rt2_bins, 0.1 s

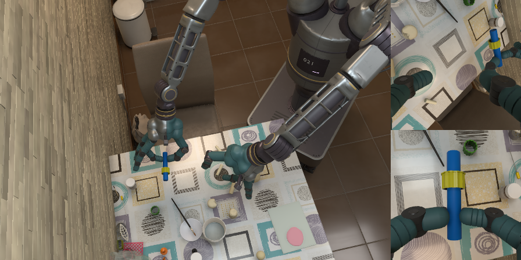R 975 -322 158, 49 17 -86, 59 -79 17, 13, tips 0 -24 208, 37 124 232, 0 17 210, -37 124 233. L 927 -74 267, 25 -53 -81, 18 -79 58, 75, tips 0 53 232, 37 -164 207, 0 -50 235, -37 -161 210. Camera 1369 235 1669, -35 -31 -89, -55 83 -7

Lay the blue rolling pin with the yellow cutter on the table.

0 131 127 111 127 129 121 255 128 128 128 128 128 128 128 128 128 128 128 128 126 131 127 140 121 125 159 128 128 128 128 128 128 128 128 128 128 128 128
